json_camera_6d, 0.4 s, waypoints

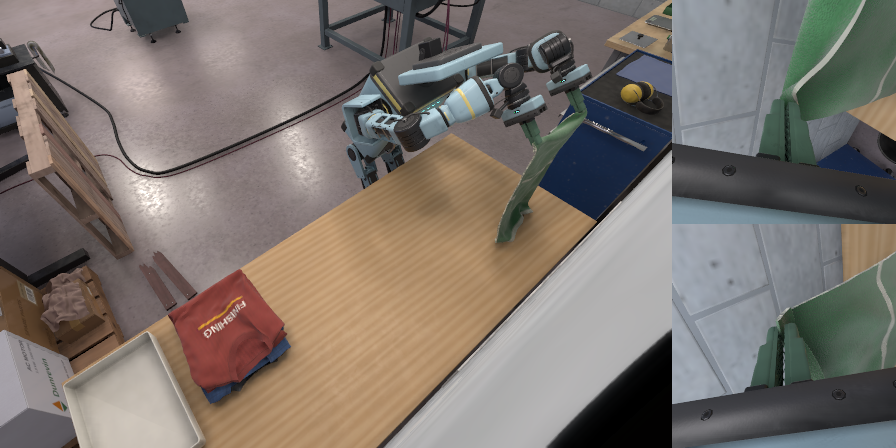R 605 -253 1034, 49 86 16, -40 6 92, 4. L 807 -385 1130, 50 85 16, -39 6 92, 2. Base. Camera 1207, -3 -60 -80
{"right": {"position": [0.605, -0.253, 1.034], "rotation": [-0.778, 0.509, -0.369, -0.396, 0.059, 0.916], "gripper": 0.004}, "left": {"position": [0.807, -0.385, 1.130], "rotation": [-0.772, 0.522, -0.362, -0.391, 0.060, 0.919], "gripper": 0.002}, "base": [0.000, 0.000, 0.000]}

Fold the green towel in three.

{"right": {"position": [0.610, -0.286, 0.979], "rotation": [-0.778, 0.508, -0.369, -0.324, 0.179, 0.929], "gripper": 0.003}, "left": {"position": [0.811, -0.419, 1.074], "rotation": [-0.772, 0.520, -0.366, -0.319, 0.181, 0.930], "gripper": 0.000}, "base": [0.000, 0.000, 0.000]}
